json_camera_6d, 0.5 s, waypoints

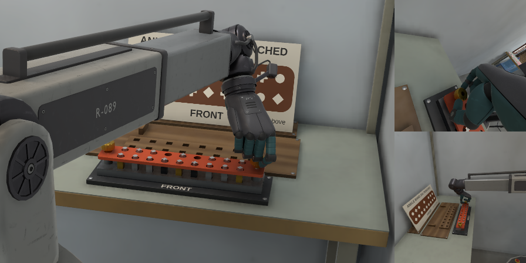R 111 63 1235, -3 91 41, 36 39 -85, 6, tips 17 29 104, 18 67 105, 7 33 70, -8 28 65, -17 31 56. Base. Camera 604, 3 -91 -41
{"arm": {"position": [0.111, 0.063, 1.235], "rotation": [0.931, -0.125, 0.344, 0.365, 0.390, -0.846], "gripper": 0.006, "thumb": [0.017, 0.029, 0.104], "index": [0.018, 0.067, 0.105], "middle": [0.007, 0.033, 0.070], "ring": [-0.008, 0.028, 0.065], "little": [-0.017, 0.031, 0.056]}, "base": [0.000, 0.000, 0.000]}

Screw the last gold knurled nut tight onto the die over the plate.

{"arm": {"position": [0.113, 0.063, 1.234], "rotation": [0.261, -0.384, 0.886, 0.965, 0.129, -0.228], "gripper": 0.016, "thumb": [0.016, 0.022, 0.104], "index": [0.017, 0.073, 0.105], "middle": [0.006, 0.034, 0.081], "ring": [-0.008, 0.028, 0.071], "little": [-0.016, 0.031, 0.062]}, "base": [0.000, 0.000, 0.000]}
